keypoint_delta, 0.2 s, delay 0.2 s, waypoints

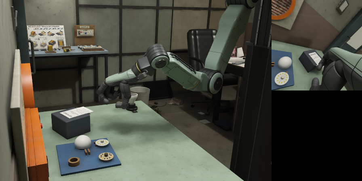R -84 362 972, -19 98 4, -92 -19 33, 14, tips 22 33 129, 23 80 131, 7 52 89, -13 49 79. Base. Camera 490, 1 29 96, 100 -2 0

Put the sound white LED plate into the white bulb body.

R472529434514500497524506499t500502500i500496500m501500499r500500499 B500500500
